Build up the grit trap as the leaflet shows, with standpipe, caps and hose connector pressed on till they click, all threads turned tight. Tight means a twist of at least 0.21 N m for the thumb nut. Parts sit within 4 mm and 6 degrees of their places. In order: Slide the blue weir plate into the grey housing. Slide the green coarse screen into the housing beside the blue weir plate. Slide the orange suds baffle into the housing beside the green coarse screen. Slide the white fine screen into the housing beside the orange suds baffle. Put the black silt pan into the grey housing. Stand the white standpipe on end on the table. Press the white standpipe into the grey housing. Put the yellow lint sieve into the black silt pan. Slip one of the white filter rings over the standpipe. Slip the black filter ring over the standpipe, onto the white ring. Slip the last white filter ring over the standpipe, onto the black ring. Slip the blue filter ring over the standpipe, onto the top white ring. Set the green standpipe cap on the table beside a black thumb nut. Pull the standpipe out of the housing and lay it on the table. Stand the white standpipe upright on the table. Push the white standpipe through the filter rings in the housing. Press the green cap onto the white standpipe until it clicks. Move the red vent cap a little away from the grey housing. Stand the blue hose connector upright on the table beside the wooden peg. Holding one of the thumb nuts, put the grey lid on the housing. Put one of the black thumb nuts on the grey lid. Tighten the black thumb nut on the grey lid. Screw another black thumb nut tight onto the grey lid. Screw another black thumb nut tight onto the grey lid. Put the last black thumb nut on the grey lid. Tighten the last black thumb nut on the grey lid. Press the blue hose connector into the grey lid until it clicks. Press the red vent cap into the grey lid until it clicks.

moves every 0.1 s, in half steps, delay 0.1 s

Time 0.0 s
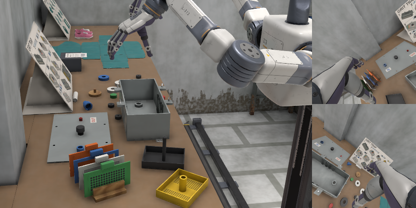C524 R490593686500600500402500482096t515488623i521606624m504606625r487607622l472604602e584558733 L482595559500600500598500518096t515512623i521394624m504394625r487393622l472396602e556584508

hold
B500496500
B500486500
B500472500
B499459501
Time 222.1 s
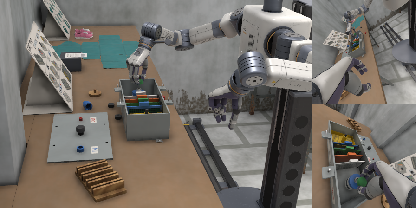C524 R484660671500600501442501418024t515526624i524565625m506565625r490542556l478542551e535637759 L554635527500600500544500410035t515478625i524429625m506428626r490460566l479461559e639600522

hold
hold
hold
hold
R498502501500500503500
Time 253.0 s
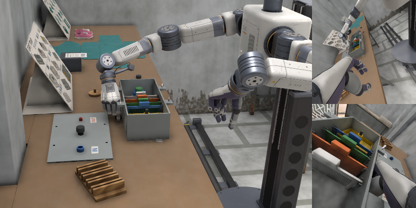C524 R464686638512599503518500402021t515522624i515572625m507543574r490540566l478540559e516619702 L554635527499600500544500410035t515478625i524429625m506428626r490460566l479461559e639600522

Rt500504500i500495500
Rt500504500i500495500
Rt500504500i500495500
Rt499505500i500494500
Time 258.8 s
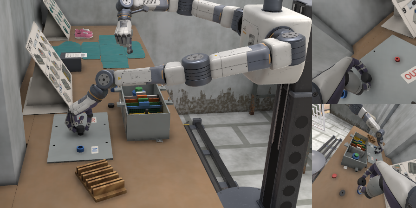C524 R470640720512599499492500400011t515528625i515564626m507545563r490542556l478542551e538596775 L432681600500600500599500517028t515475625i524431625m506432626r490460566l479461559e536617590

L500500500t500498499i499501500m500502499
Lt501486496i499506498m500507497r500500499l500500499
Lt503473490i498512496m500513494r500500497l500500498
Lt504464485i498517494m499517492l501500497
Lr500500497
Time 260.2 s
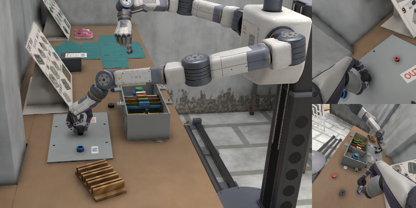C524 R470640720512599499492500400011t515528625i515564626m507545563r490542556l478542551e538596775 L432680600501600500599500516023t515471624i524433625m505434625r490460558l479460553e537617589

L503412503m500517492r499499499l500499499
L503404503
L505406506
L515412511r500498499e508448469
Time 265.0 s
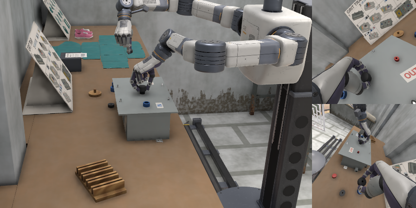C524 R470640720512599499492500400011t515528625i515564626m507545563r490542556l478542551e538596775 L489654640499600501599501514026t515473624i524432626m505433626r490457556l478459551e544597565

Lt500510500i500491500m500491500r500501502l500501502
L500500500t500508500m500491500r500502506l500502505
Li500497500m501495500r500501504l500501504
Lt500501500m501500500r500503504
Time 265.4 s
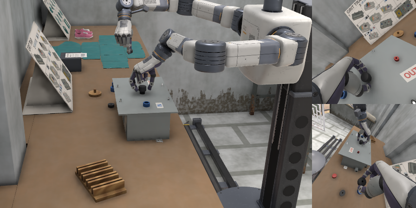C524 R470640720512599499492500400011t515528625i515564626m507545563r490542556l478542551e538596775 L489654640499600501599501514042t515481624i524424626m506425626r490458558l478460553e544597565

Lr500502504l501500502
hold
hold
Lr500500502l500500502
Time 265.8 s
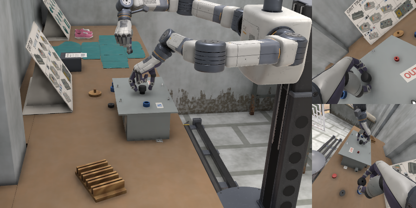C524 R470640720512599499492500400011t515528625i515564626m507545563r490542556l478542551e538596775 L489654640499600501599501514043t515482624i524424626m507425626r490461564l479460557e544597565

Lr500499501
Lr500499501l500500502
Lr500499501
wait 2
R499502477 L502478496
R499504450 L508460488
R500506421 L524458458
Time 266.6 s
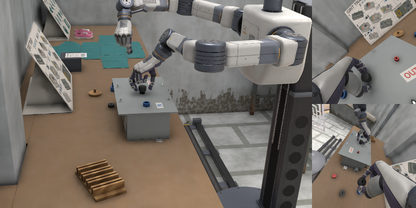C524 R470640719512599499492500400011t515528625i515564626m507545563r490542556l478542551e537596774 L489653640499600501599501514042t515482624i524424626m507425626r490460566l478460559e544596564

R499506401 L541468428
R498506391e465494456 L549478413e558486421
R498508388e463492450 L552486407e570488416
R498508391e461496446 L554490409499498498500e575498419
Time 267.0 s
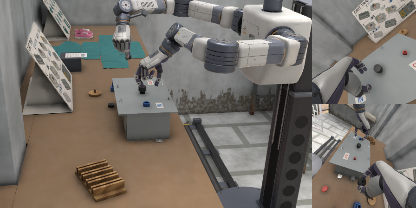C524 R469642699513599499492500400011t515528625i515564626m507545563r490542556l478542551e531596767 L497645626499600501599501514042t515482624i524424626m507425626r490460566l478460559e553593551

R498510391e462498440 L554492409e582502424
R498508391e464498436 L554492409e592502426
R498508391e465500432 L554492406e602504431
R498508391e469500427 L554490406e607504440
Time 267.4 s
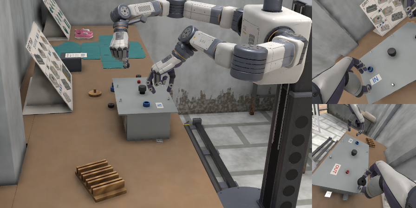C524 R469644672513599499492500400011t515528625i515564626m507545563r490542556l478542551e521595750 L510643604499600500599501515042t515482624i524424626m507425626r490460566l478460559e576593531

R499508392e470500423 L554490409e612506449
R498508393e472500416 L552490410500498500500
R498508391e477504412 L552490407
R498508391e481506408 L554492406
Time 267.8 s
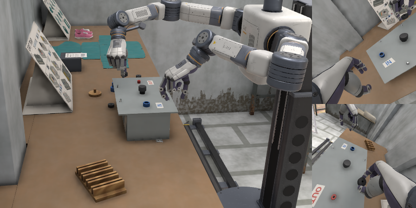C524 R469645652513599499492500400011t515528625i515564626m507545563r490542556l478542551e516595737 L520641587499600500599501516042t515482624i524424626m507425626r490460566l478460559e595594523

R498508391e487502403 L555490408
R496510395 L555490408499498498500
R497508402 L554490406
R500510429499500498500 L554492406
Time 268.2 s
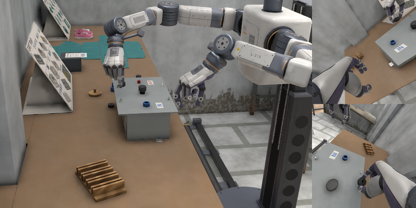C524 R468647628513599499492500400011t515528625i515564626m507545563r490542556l478542551e513596716 L532639567499600500599501517042t515482624i524424626m507425626r490460566l478460559e622599519

R500510457 L554492409
R500508482 L554490409
L554490409499498498500e582524527
R498500501 L552492410e566524528
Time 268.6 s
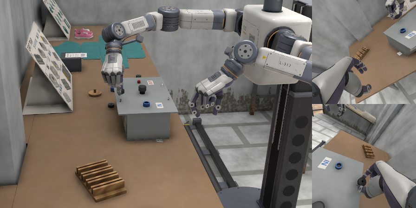C524 R468649617513599499492500400011t515528625i515564626m507545563r490542556l478542551e513599704 L545637544499600500599500517042t515482624i524424626m507425626r490460566l478460559e649605525

L546492418
L534494439
L524496461
L511498480
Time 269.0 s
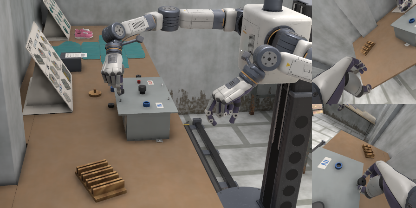C524 R468649617513599499492500400011t515528625i515564626m507545563r490542556l478542551e513598704 L554635529500600500598500518042t515482624i524424626m507425626r490460566l478460559e658607529

hold
L500500500
hold
hold
R500504500
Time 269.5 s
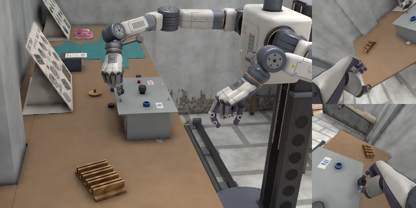C524 R468649617513599499492500400011t515528625i515564626m507545563r490542556l478542551e513598704 L555635527500600500598500518042t515482624i524424626m507425626r490460566l478460559e658608529

R499508498500500503500
R499510498
R500510500
R500510500
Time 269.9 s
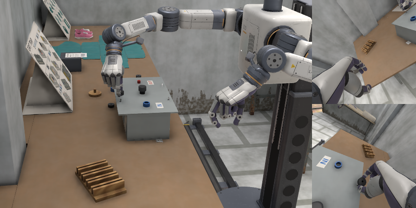C524 R468651617512599499492500400011t515528625i515564626m507545563r490542556l478542551e513599704 L555635527500600500598500518042t515482624i524424626m507425626r490460566l478460559e658608529

R500510500
R500510500
R500512500
R500510500
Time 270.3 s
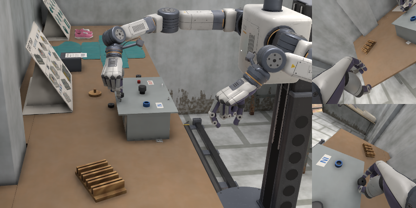C524 R468653617512599499492500400011t515528625i515564626m507545563r490542556l478542551e513600704 L555635527500600500598500518042t515482624i524424626m507425626r490460566l478460559e658608529

R500510500
R500510500
R500510500
R500510500
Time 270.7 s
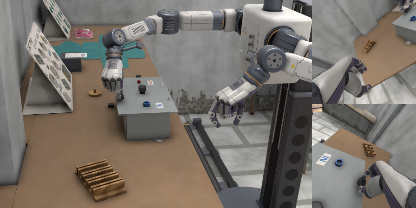C524 R468655617512599499492500400011t515528625i515564626m507545563r490542556l478542551e513602704 L555635527500600500598500518042t515482624i524424626m507425626r490460566l478460559e658608529

R498510501
hold
R498504501
hold
